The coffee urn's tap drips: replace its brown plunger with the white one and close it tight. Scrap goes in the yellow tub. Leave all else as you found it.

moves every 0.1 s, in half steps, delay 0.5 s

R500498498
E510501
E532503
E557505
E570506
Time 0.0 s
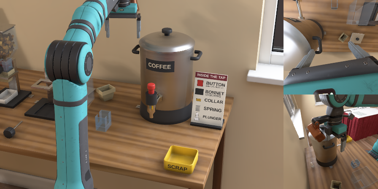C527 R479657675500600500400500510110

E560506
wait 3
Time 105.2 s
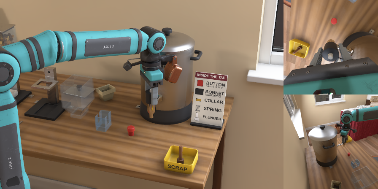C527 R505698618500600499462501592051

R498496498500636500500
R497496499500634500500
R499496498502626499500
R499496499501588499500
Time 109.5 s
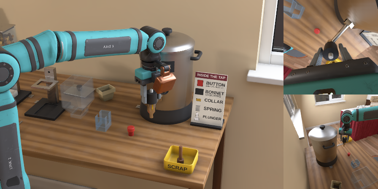C527 R505698618500600500578500563051

R498498498500412500500
R499498498500464498460
R499498497501534498460
R498496499503588499460
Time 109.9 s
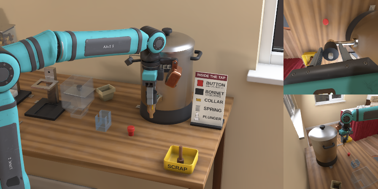C527 R505698618500600500506500600051

R498496499502622501490
R498496500500634500490
R498496498500636500490
R498496498502634500500
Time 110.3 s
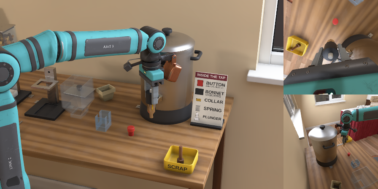C527 R505698618500600500460501592042

R497496499502634499500
R499496498502626499500
R499496499501588499500
R498496499501536498510
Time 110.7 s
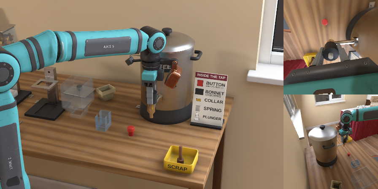C527 R505698618500600500532500595041

R498496499501466498500
R498496499500412500500
R498498499500378500500
R498498499500366500500
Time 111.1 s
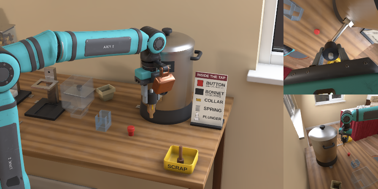C527 R505698618500600500590500543041

R497498497500366500500
R498496497500366500500
R497498497502366499500
R498498498502372500500
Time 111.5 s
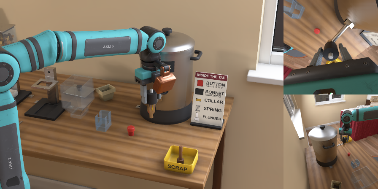C527 R505698618500600500578500563051

R498498498500412500500
R499496498500464500460
R499496497500534500460
R496496498501590498460
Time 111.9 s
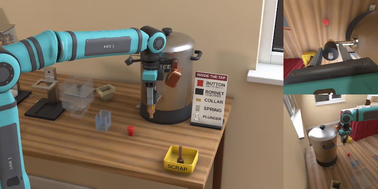C527 R505698618500600499506501600051

R496496499501624498490
R498496498500634500490
R498496498500634500490
R498496498500634498500
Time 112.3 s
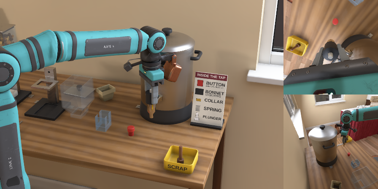C527 R505698618500600500460500592041

R497496499500634500500
R497496500500628500500
R499496499500588500500
R498496499500536500510
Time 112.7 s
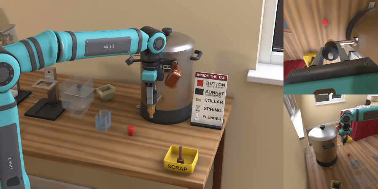C527 R506698618500600500532500595041

R498496499501466498500
R498496499501412498500
R496498498500378500500
R497498498500366500500
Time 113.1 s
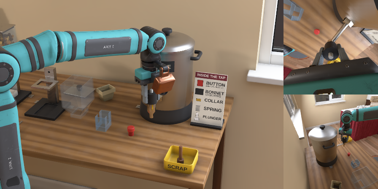C527 R505698618500600500590500543041

R499498499500366500500
R499496498500366500500
R499496498500366500500
R498498498500372500500
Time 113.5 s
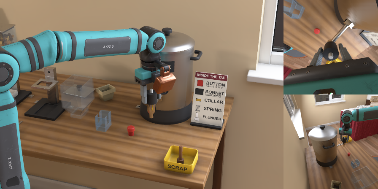C527 R505698618500600500578500563051

R498498498500412500500
R497498497500464498460
R497498497501534498460
R497496497501590498460
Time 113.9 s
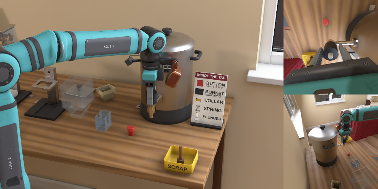C527 R505698618500600500506500600051

R498496499502624501490
R498496498502634500490
R498496498500634500490
R498496498500634500500
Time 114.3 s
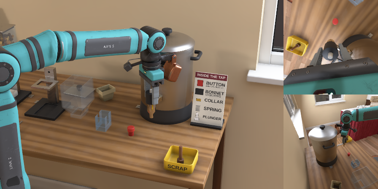C527 R505698618500600500460501592042

R497496499500634500500
R497496500502628499500
R499496499501588499500
R498496499500544500500
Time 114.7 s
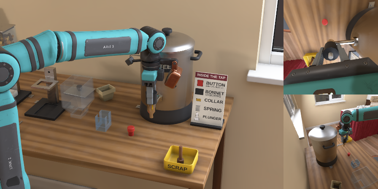C527 R505698618500600500531500595041

hold
hold
hold
R498496499501454498510
